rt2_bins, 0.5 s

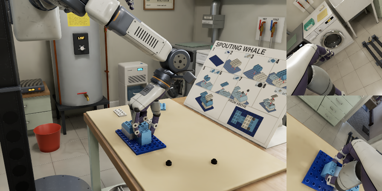R 238 -651 54, 1 0 -100, -100 0 -1, 15, tips 15 26 124, 15 67 125, 7 45 63, -10 43 56, -22 42 51. L 560 256 399, 0 0 -100, -100 0 0, 96, tips 15 12 123, 21 -106 124, 4 -106 125, -13 -107 122, -28 -104 102. Base. Camera -79 -1262 390, 43 85 -31, 89 -45 0

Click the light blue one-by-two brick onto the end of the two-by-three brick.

0 128 128 128 128 128 128 87 126 87 131 126 170 131 128 127 136 128 125 135 128 127 132 128 128 128 128 128 128 0 128 128 128 128 128 128 128 128 128 128 128 128 128 128 128 128 128 128
